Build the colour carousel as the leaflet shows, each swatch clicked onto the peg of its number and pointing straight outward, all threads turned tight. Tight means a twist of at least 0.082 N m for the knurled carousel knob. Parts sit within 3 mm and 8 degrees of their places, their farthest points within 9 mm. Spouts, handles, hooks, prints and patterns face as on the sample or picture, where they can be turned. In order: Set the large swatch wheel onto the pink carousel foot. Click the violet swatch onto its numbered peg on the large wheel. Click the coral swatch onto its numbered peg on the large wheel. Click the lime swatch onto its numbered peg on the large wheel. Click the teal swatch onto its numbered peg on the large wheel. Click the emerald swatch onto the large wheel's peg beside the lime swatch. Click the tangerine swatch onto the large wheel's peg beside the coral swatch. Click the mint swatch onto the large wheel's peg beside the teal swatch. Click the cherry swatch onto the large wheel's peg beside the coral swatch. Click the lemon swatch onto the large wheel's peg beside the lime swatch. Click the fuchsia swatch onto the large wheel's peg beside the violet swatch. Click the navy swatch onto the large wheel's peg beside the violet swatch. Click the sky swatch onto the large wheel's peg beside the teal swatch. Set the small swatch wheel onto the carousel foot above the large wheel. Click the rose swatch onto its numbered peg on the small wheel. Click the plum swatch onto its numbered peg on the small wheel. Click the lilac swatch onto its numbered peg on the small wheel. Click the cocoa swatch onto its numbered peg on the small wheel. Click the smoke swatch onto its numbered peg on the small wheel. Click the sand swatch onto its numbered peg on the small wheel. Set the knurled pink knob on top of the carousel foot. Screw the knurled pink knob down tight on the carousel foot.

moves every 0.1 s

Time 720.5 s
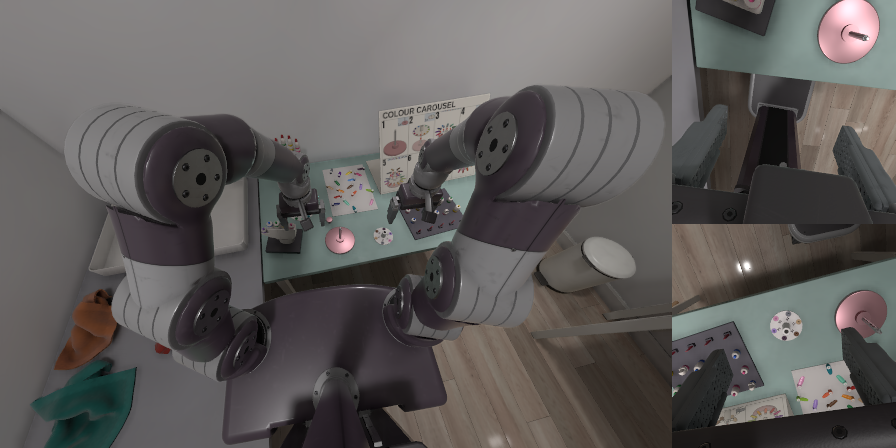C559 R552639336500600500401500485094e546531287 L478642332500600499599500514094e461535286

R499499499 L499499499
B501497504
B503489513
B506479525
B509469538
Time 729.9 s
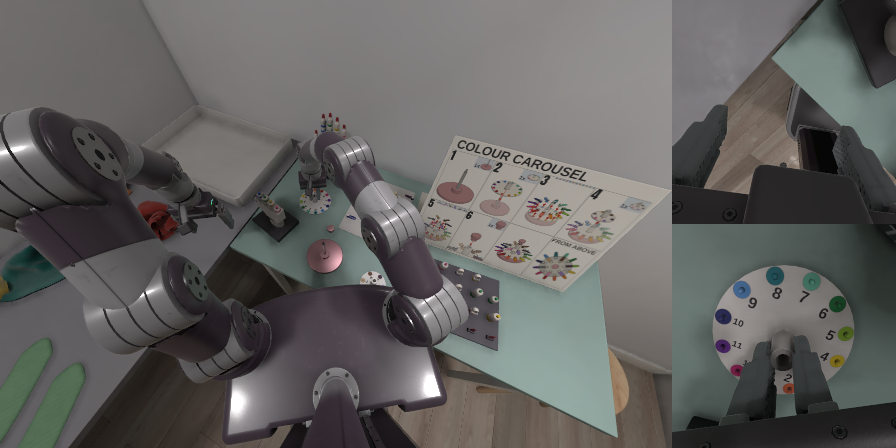C560 R479681384500600500401500485019e508583335 L412642329500600500599500514094e436536285

hold
R503489498500498500500
R506478497500493500500
R515475494500478500500
R524478490500464500500
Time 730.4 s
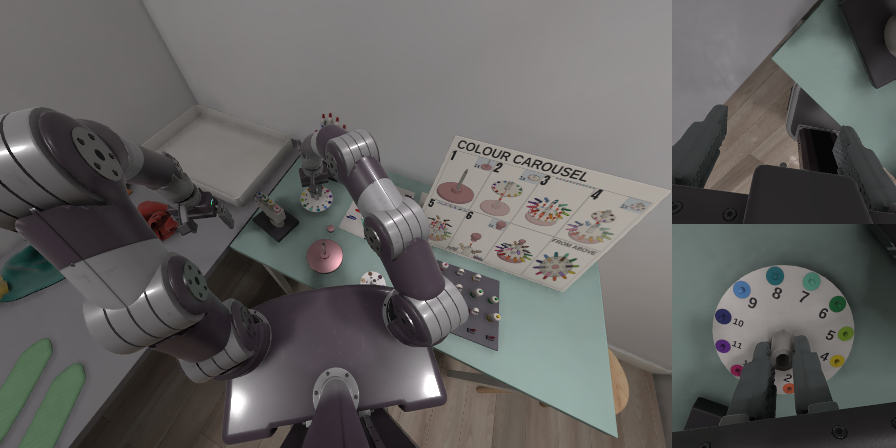C560 R482674383500600500405500470019e510576333 L412642329500600500599500514094e436536285

R527478484500456500500
R526477477499451500500
R522476471499449500500
R517477467500449500500
R511479464500449499500
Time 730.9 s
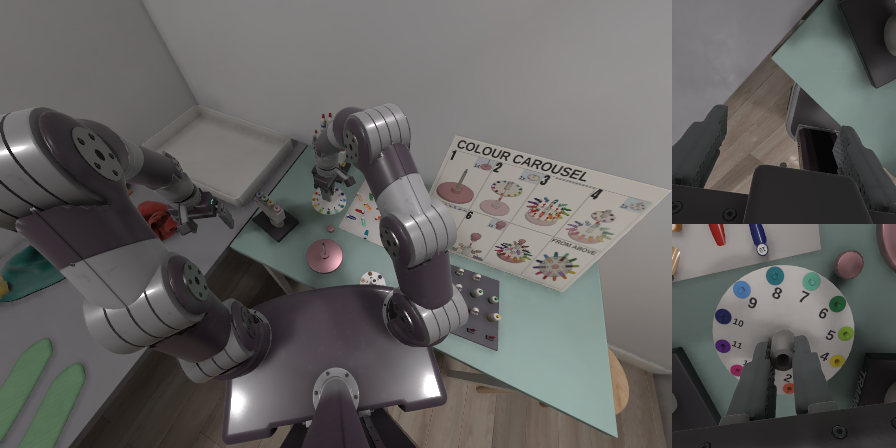C560 R494662371499600500464500407019e518558324 L412642329500600500599500514094e435536285

R507480462500448499500
R503481461499449499500
R501483460499449500500
R498484460499449500500
R496485460499449500500
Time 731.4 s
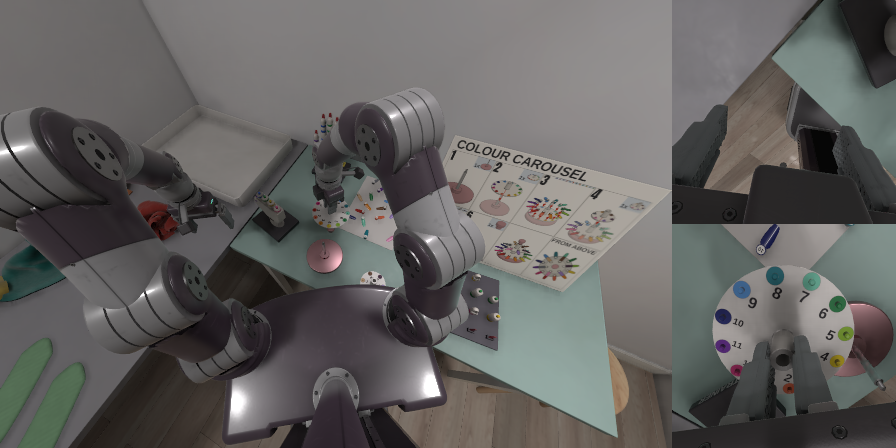C560 R496653351500600500556500417019e521545309 L412642330500600500599500514094e435536285

R494486460500449500500
R493486459500449500500
R492489459499449500500
R492493463499452500500
R494501473499465500500
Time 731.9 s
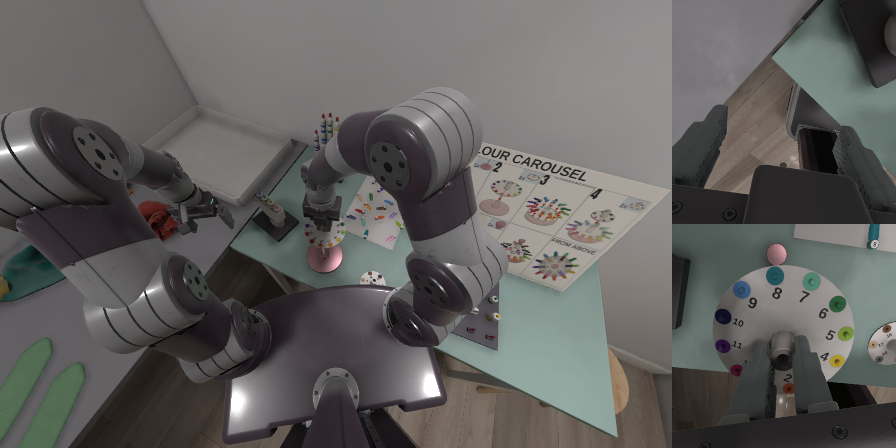C559 R492647331500600501600500495019e523537295 L412642330500600500599500514094e435536286

R496507483499478500500
R499506491499490501500
R500502497500497501500
hold
hold
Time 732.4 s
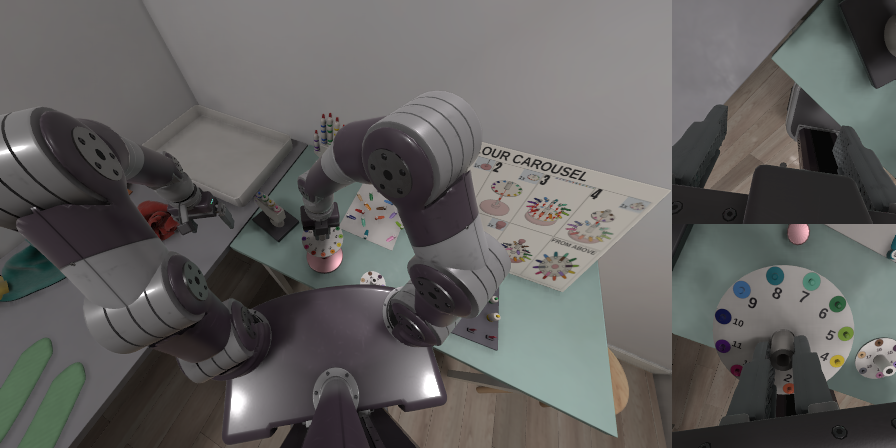C559 R491649326500600500599500515019e522538293 L412642330500600500599500514094e435536286

hold
hold
R501501499
R501504499
R501506499
R501508499
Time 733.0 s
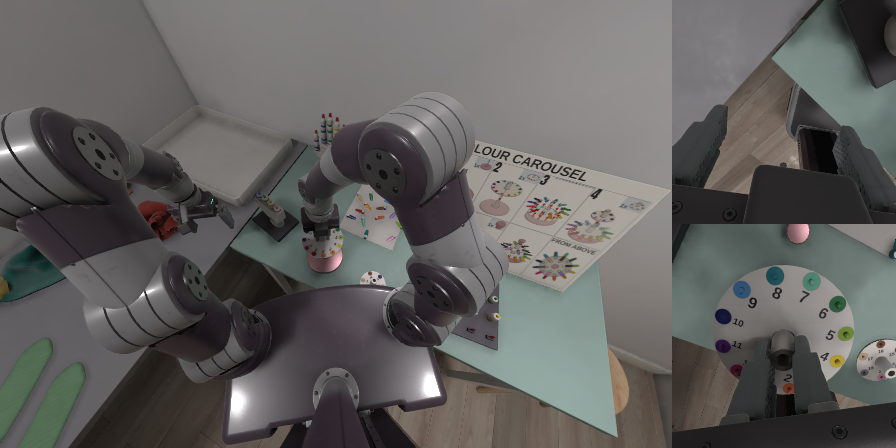C559 R491651326500600500599500515019e521538294 L412642330500600500599500514094e435536286

R501510499
R501510499
R501512499
R501514499
hold
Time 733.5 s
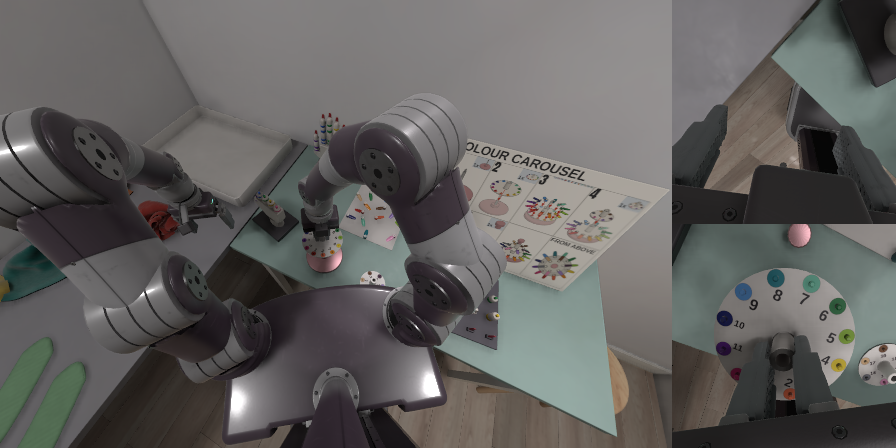C559 R490653327500600501599500515020e520539296 L412642330500600500599500514094e435536286

hold
hold
hold
R502508496
R502505496
R502499495
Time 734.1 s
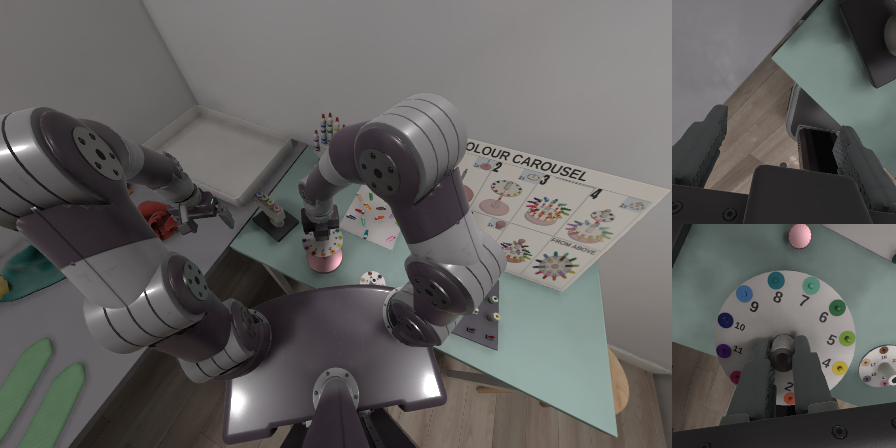C559 R490653327500600501599500515019e520539295 L412642330500600500599500514094e435536286

R502492495
R501489497
R501491499
R501495500
hold
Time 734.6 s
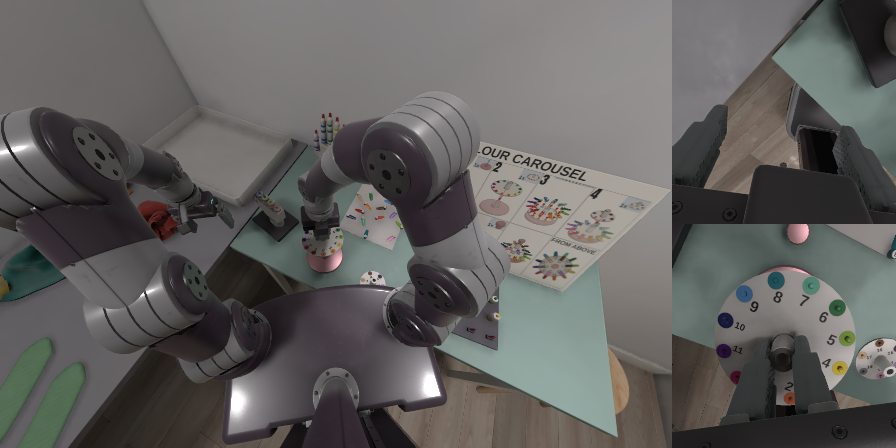C559 R491649326500600500599500515019e522538294 L412642330500600500599500514094e435536286

hold
hold
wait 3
R501500498
hold
hold
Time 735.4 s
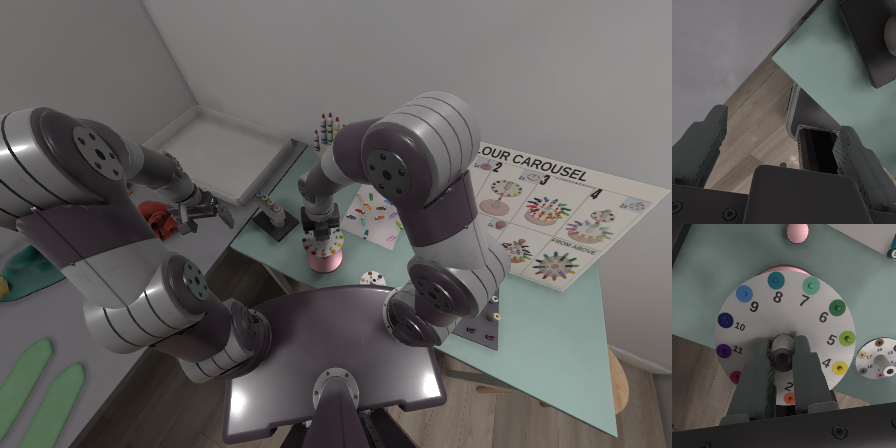C559 R491649326500600500599500515019e522538294 L412642330500600500599500514094e435536286

hold
R501499498503500500500
R501500497506500500500
R501500496507501501500
R501500496508501501500
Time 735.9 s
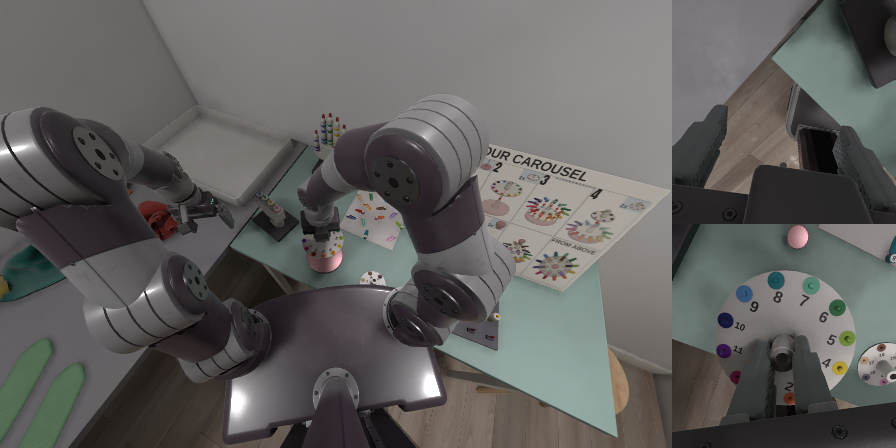C559 R491650325499600508599500514019e523537291 L412642330500600500599500514094e435536286

R502500496508501501500
R501500496506500501500
R500500497503500501500
hold
hold
hold
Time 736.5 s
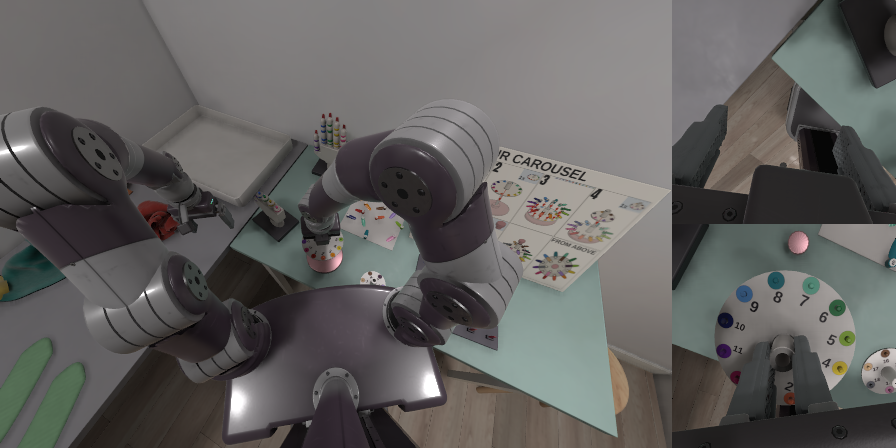C559 R491650324498599515599500514019e524536288 L412642330500600500599500514094e435536286

R502501500
R502503500
R501505500501500500500
R501507500
R501510499
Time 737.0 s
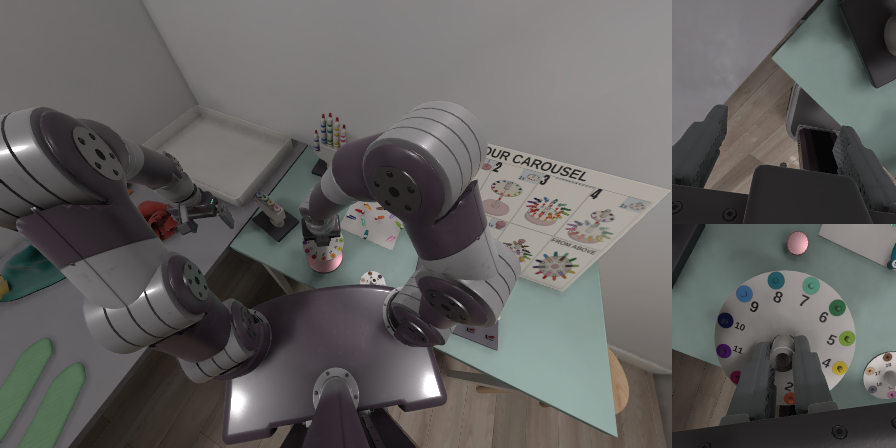C559 R491653324498599516599500514019e522538289 L412642330500600500599500514094e435536286

R501510499
R501507499
R501503499
R501502500
hold
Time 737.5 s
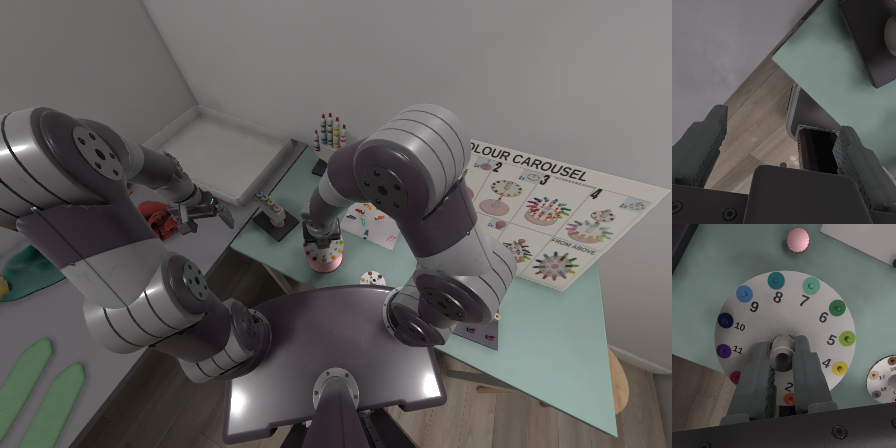C559 R491656324498599515599500514019e520539291 L412642330500600500599500514094e435536286

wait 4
R500498500
hold
hold
hold
R501504501
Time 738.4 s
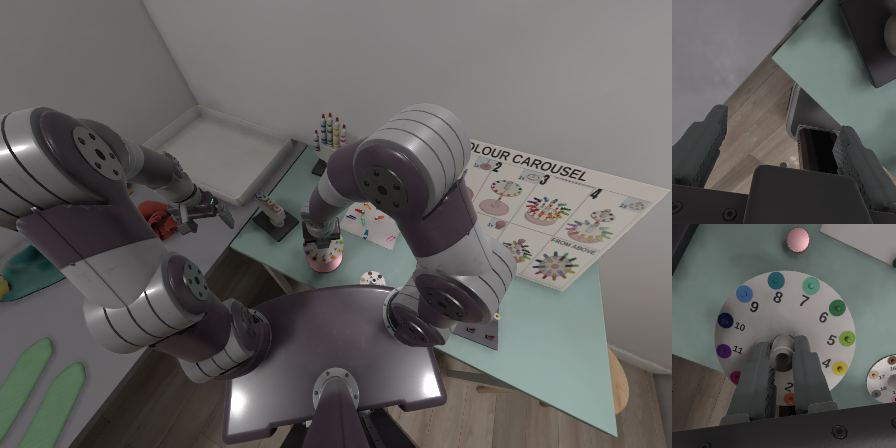C559 R491656324498599515599500514019e520539291 L412642330500600500599500514094e435536286

R501510501
R500521501
R500530501
R500533502501500500500
R500529502
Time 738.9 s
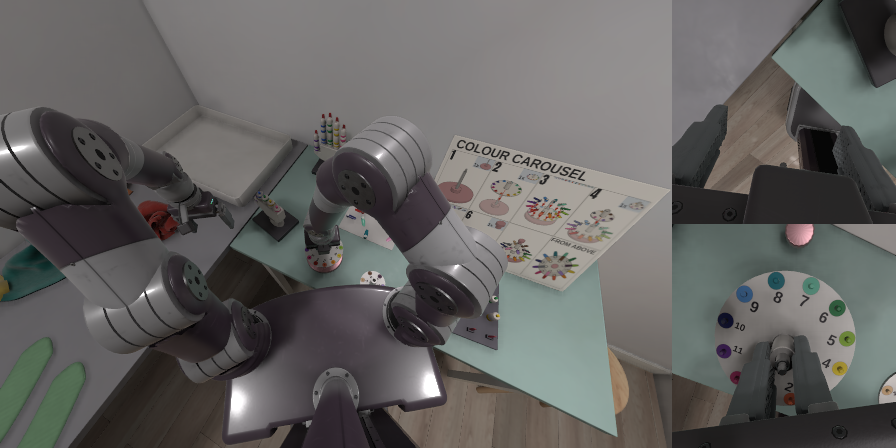C559 R491668324498599515599500514019e514547297 L412642330500600500599500514094e435536286

R500519502
R500510502
hold
hold
hold
R501500500
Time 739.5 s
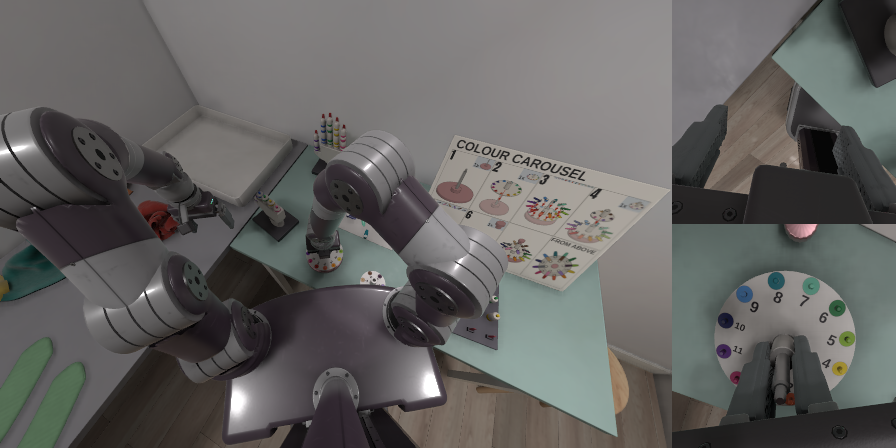C559 R491674324498599515599500514019e512552299 L412642330500600500599500514094e435536286

hold
hold
hold
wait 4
R501499500500500500523
hold
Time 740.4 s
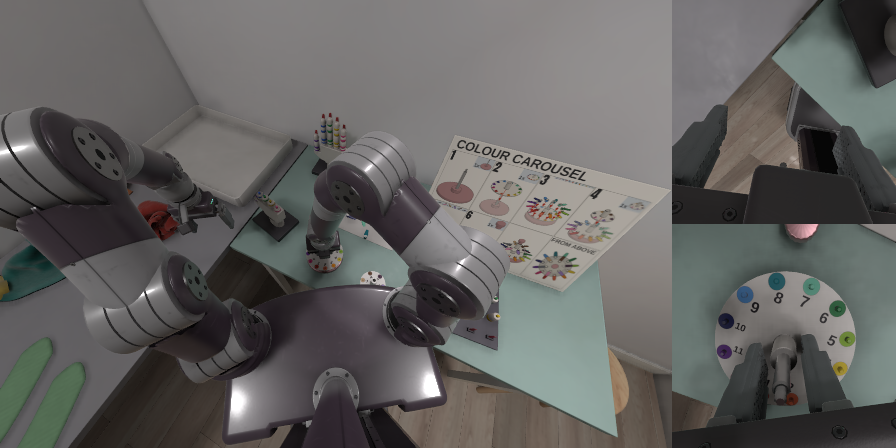C559 R491674324498599516599500514042e512552298 L412642330500600500599500514094e435536286

R501500499
hold
R501498499
R501492499497500499500
R500483499494500499500
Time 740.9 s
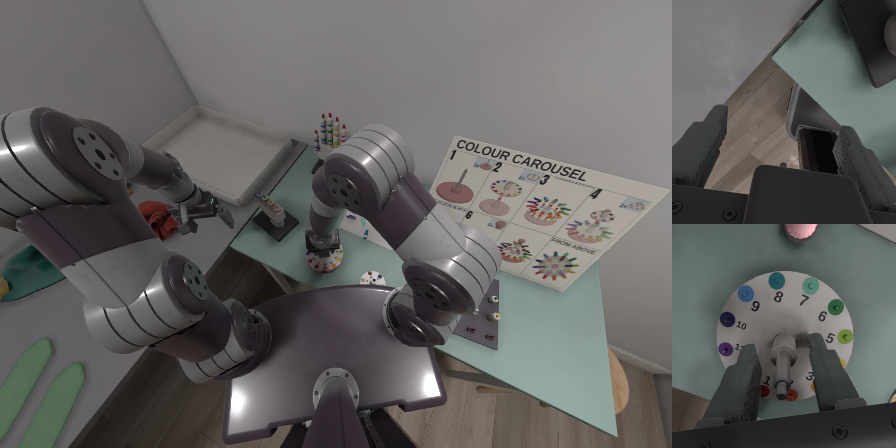C559 R491672324499599513599499514042e511550299 L412642330500600500599500514094e435536286

R500469499492500499500
R501458498492500499481
R502459501492502500500
R504467510493505500500
R507487530496510500500
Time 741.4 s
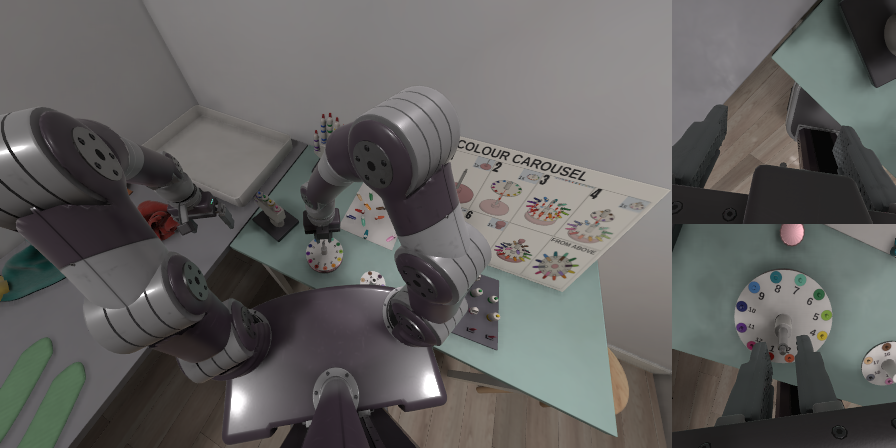C559 R492654328500600501600500508023e518539298 L412642330500600500599500514094e435536286

R511504547498514500500
R515513555499517500500
R519515556501518500500
R524515554501518500500
R529515551501518499500
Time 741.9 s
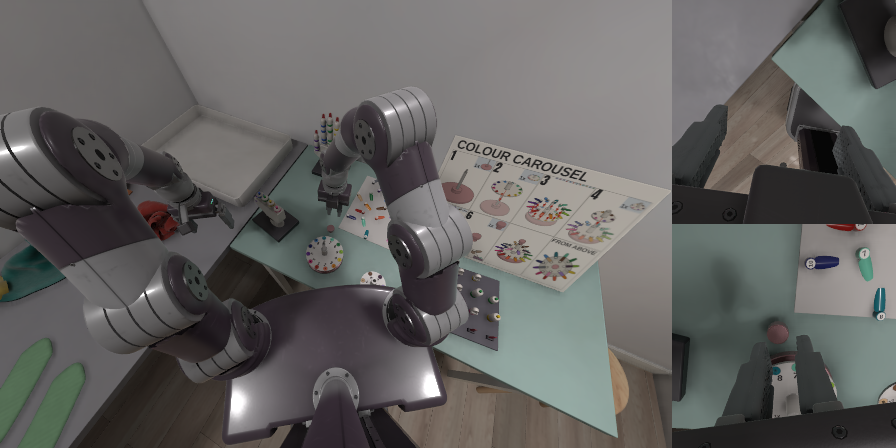C560 R501661357500600499597500477023e521548315 L412642330500600500599500514094e436536285

R533516550502519499500
R536516548502519499500
R539516545501518500500
R542516542501518500500
R546516538501519499500
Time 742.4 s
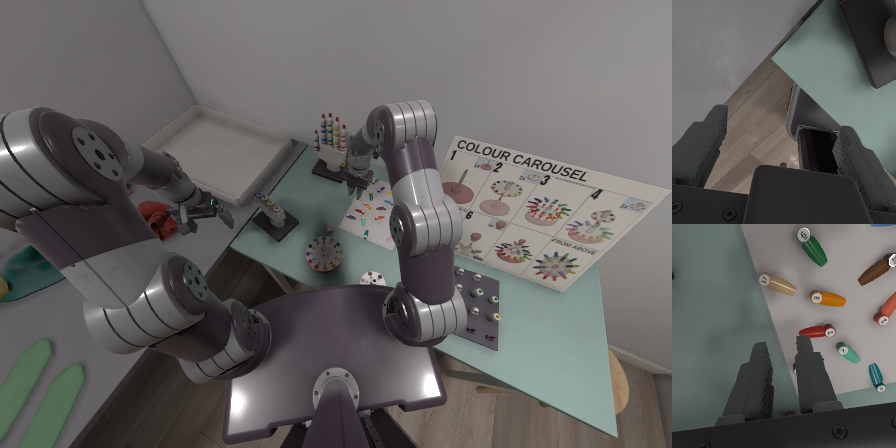C560 R521671381500600499584500445023e530562332 L412642329500600500599500514094e435536285

R549515535502519499500
R550515531502518499500
R546516526501516499500
R534513518501511499500
R520510510501507500500
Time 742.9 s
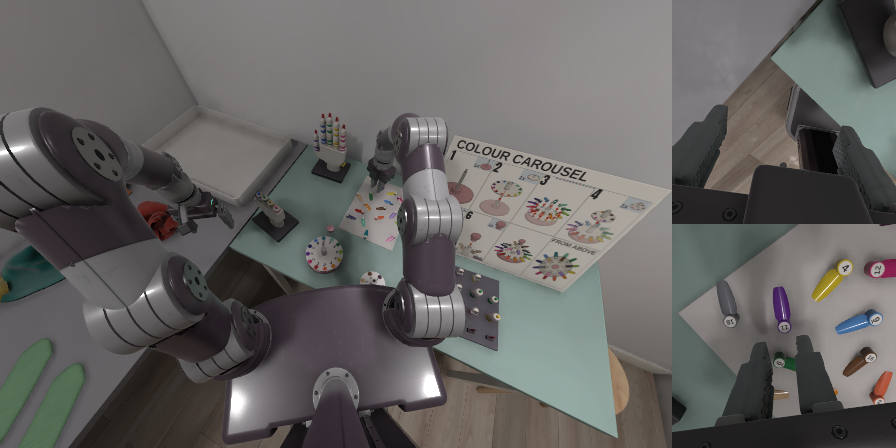C560 R542679395500600499566500425023e543575341 L412642329500600500599500514094e435536285

R509505503
R503501500501501499500
hold
hold
R500500499
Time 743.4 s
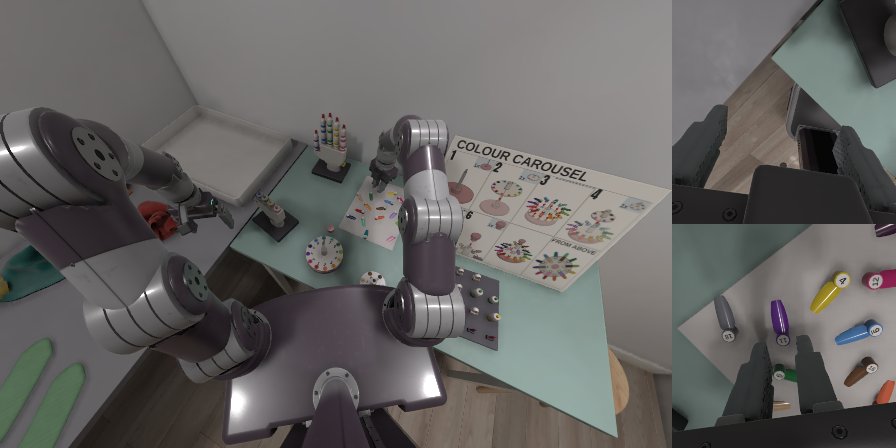C560 R543680396500600500565500424023e544577342 L412642329500600500599500514094e435536285

R500504499
R500508498
R500509498
R500508499
R500505499
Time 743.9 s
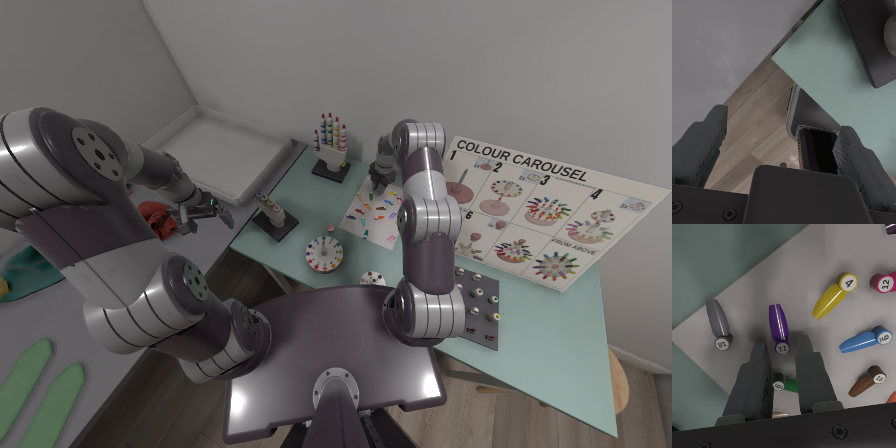C560 R543684395500600500565500424023e544579343 L412642329500600500599500514094e435536285

hold
hold
R500499499500500500477
hold
hold
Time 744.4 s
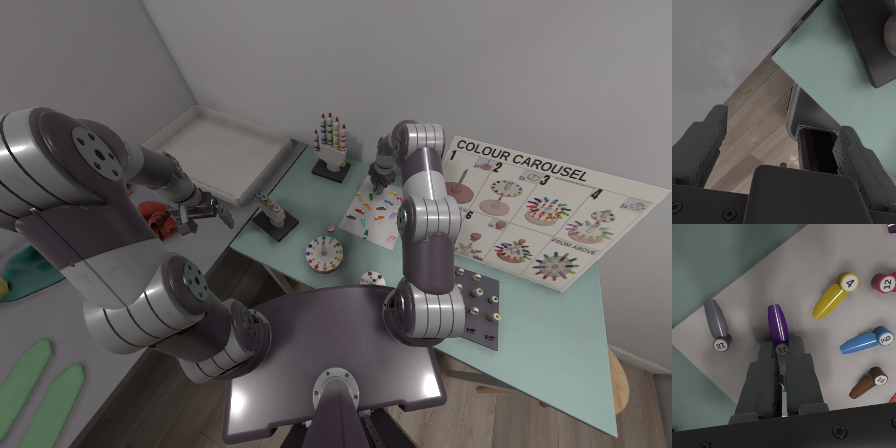C560 R543684395500600500565500424011e544580343 L412642329500600500599500514094e435536285

hold
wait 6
R498491497500502500500
R493483496500508500500
R482485491500521500500
R470492486500535500500
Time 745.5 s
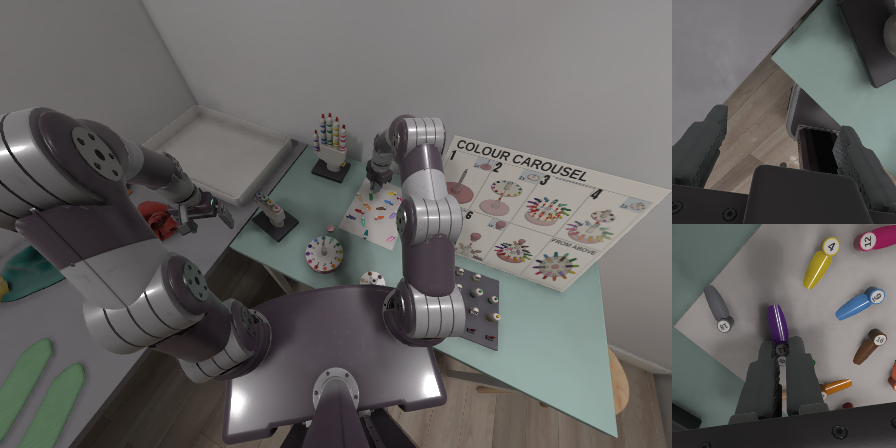C560 R538679393500600500546500411011e542575341 L412642329500600500599500514094e435536285

R463496482500543500500
R460496479500547501500
R461495477500549501500
R462495475499549501500
R463496473499550501500
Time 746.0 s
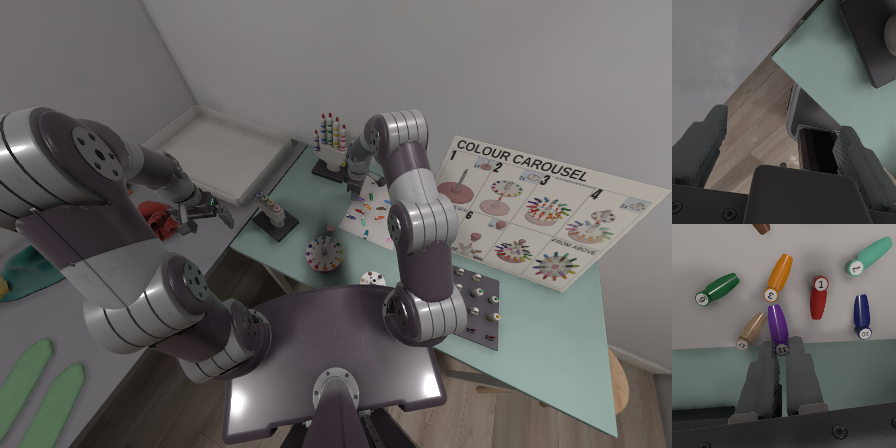C560 R517677381500600501459501409011e530568336 L412642329500600500599500514094e435536285

R464496472499550501500
R466495470499549501500
R467495468499549500500
R469495466500549500500
R471495465500549501500
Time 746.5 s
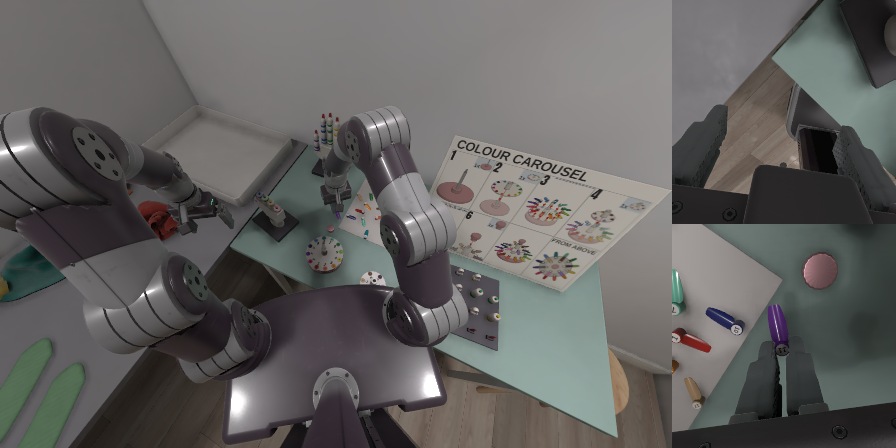C560 R499675364501600501403501477011e519562327 L412642330500600500599500514094e436536285

R473496463499549501500
R475496462499550501500
R477496461500550501500
R478495459500550501500e484488481 Le500501501
R480496458499549500500
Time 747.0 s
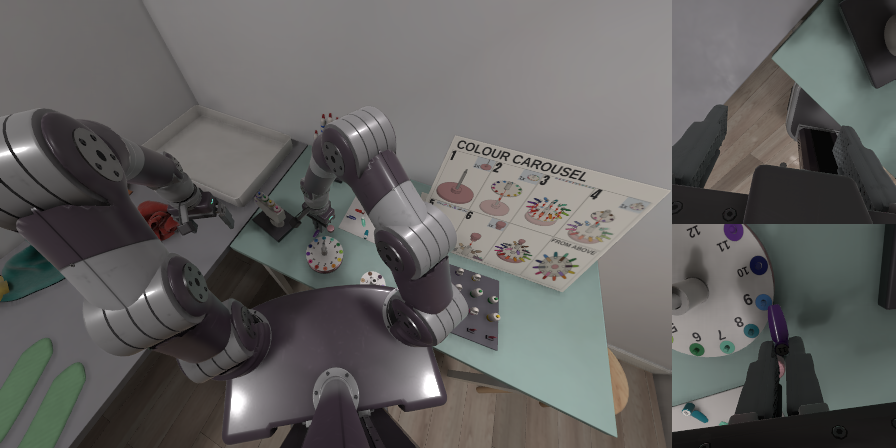C560 R487673346500600501418500558011e510555316 L412642330500600500599500514094e436536285

R483496458499549500500
R485497457499549501500
R487498459499545501500
R491501470500533501500
R496503483500520500500
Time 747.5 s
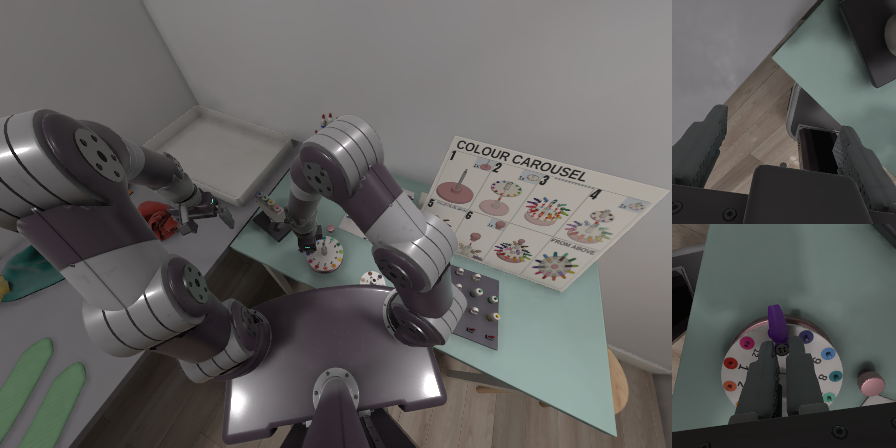C559 R479673325500600501489499599011e504552305 L412642330500600500599500514094e436537286

R499503492499509500500
hold
hold
hold
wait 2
R502503499500502500500
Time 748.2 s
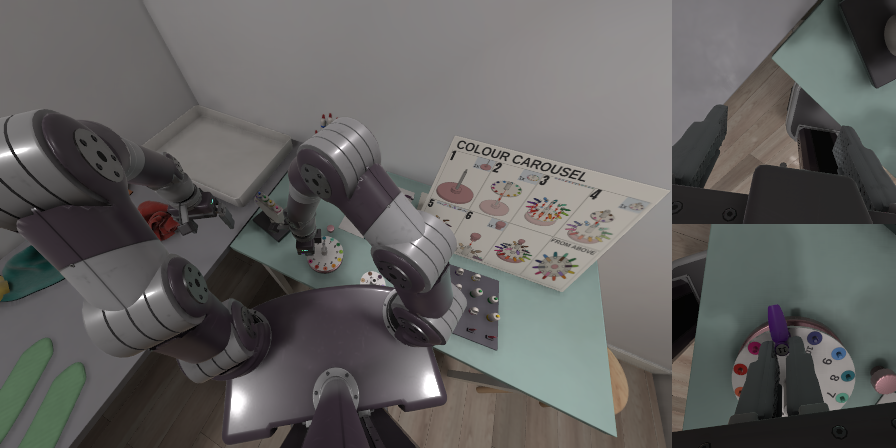C559 R479673324500600500493500600011e503552305 L412642330500600500599500514094e436537286

R503506499
R503507499
R501506499
R501506499
R501505499500501500500
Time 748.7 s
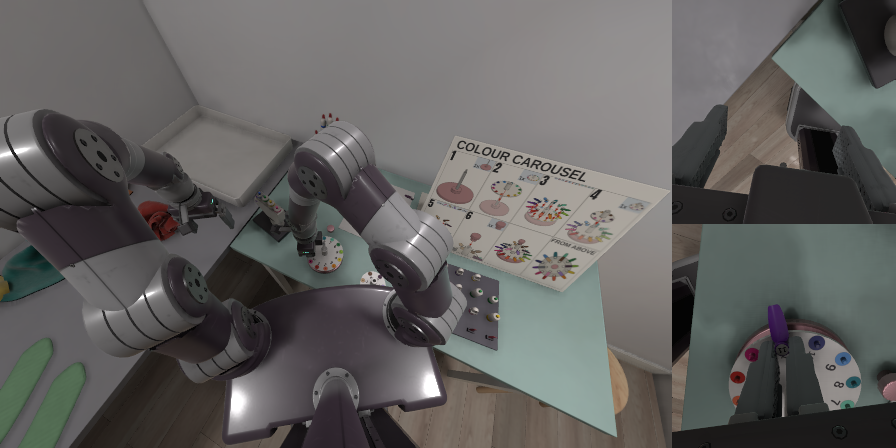C559 R480677323500600500495500600011e501555306 L412642330500600500599500514094e436537285

R501504499
R502503499
R502503499
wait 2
R502501499
R502499499500500500510
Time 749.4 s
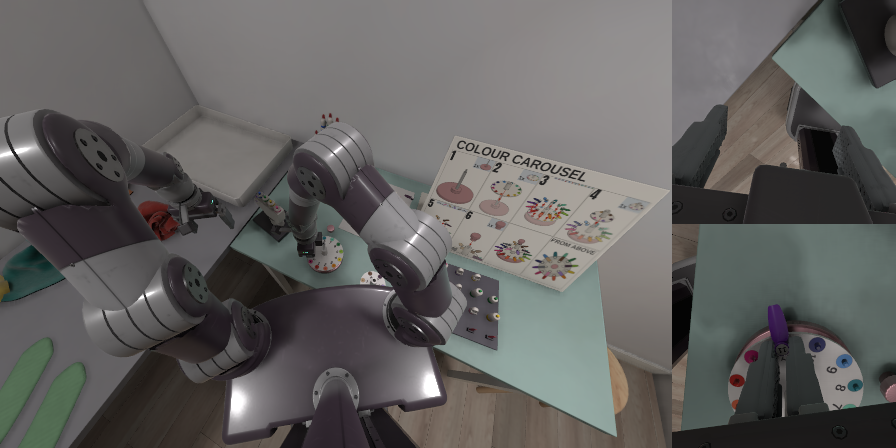C559 R480678324500600500496500600011e501555307 L412642330500600500599500514094e436537286

R502498499500500500508
hold
hold
R501497499
R500488501
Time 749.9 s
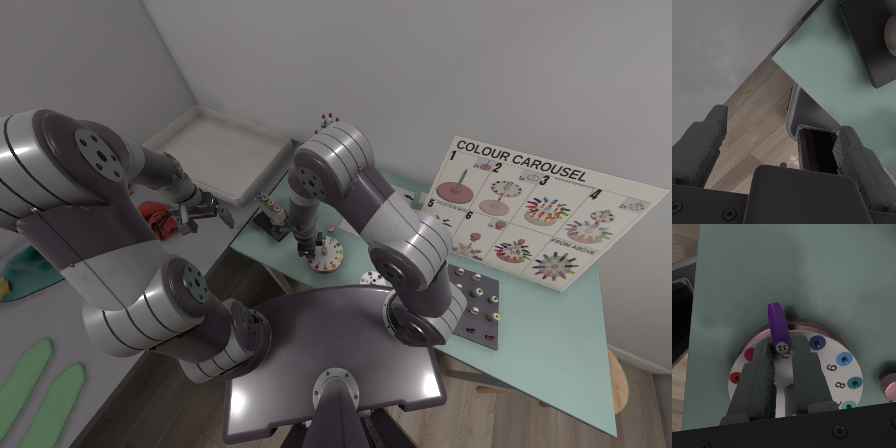C559 R480677323500600500496500600019e501555306 L412642330500600500599500514094e436537285

R501480506500499500500
R503484520500498500500
R507493535500497500504
R519500544500495500500
R532502545501494500500
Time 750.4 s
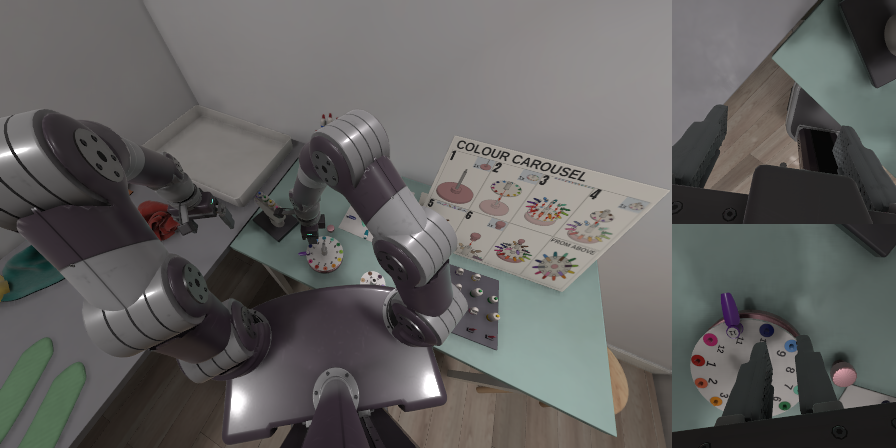C559 R483672337500600499491501600023e507553312 L412642330500600500599500514094e436537286

R543503539501495500500
R550502532501495500500
R554502526501495500500
R557502523501494499500
R558502519501494499500
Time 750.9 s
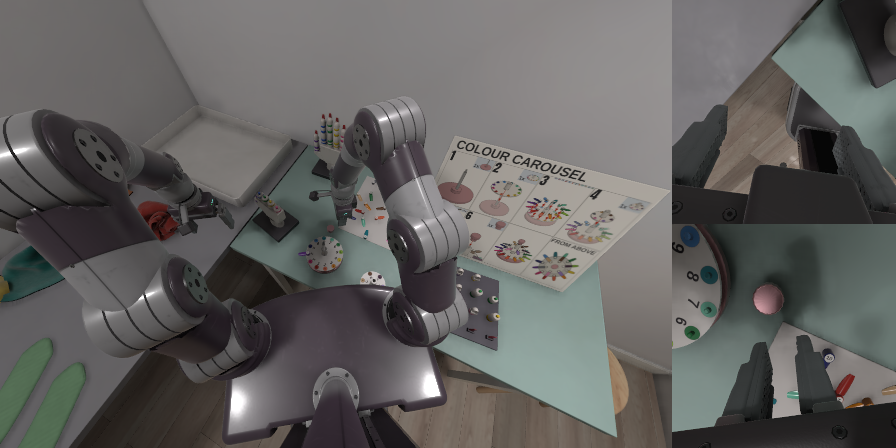C559 R505673353499600500482500598023e523555322 L412642330500600500599500514094e435536285

R558503517501495499500
R557505514500495499500
R553508511500495499500
R539513507
R523516504501498499500
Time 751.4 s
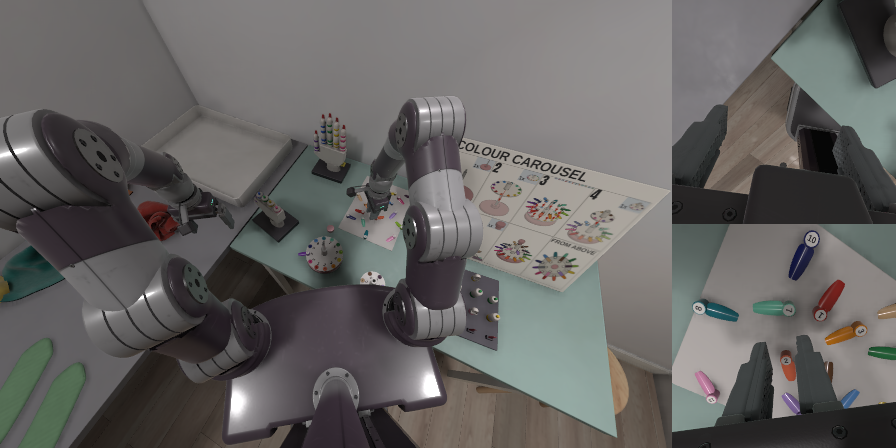C560 R535677362499600500473500596023e539558329 L412642330500600500599500514094e435536285

R511511501
hold
hold
hold
hold
